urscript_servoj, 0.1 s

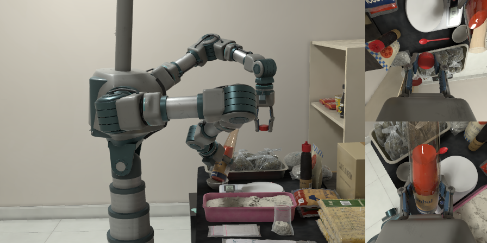R joints 102 8 -121 131 16 -54 -84, 331 141 123, 37 67 -64, 88 -48 0, 55. L joints 132 44 -125 108 112 -76 134, 473 226 240, -2 1 -100, -99 15 2, 35. Torso joints 283. Base. Camera 406 -1497 627, -13 97 -20, 99 13 -4
servoj([1.7821, 0.1361, -2.1079, 2.2850, 0.2722, -0.9401, -1.4602]) # right
rq_move(110) # right
servoj([2.2970, 0.7679, -2.1864, 1.8831, 1.9621, -1.3261, 2.3409]) # left
rq_move(162) # left
set_torso([0.283])
set_base([0.000, 0.000, 0.0000])

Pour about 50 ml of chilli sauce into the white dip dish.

servoj([1.8477, 0.0291, -2.0985, 2.2774, 0.5077, -0.9489, -1.4708]) # right
rq_move(136) # right
servoj([2.2206, 0.7983, -2.1627, 1.9047, 1.8866, -1.3045, 2.3647]) # left
rq_move(188) # left
set_torso([0.284])
